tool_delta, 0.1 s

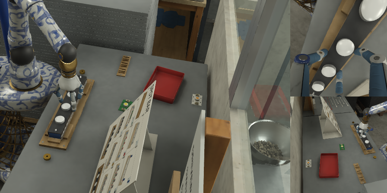R -224 1057 1156, 1 100 -1, 99 -1 -14, 75, tips 0 -39 147, 41 26 147, -41 26 146. Base. Camera 1110, 6 65 76, 100 -10 0

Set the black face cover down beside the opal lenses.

R500499482500500500485t500517495i495487498m502494499 B500500500
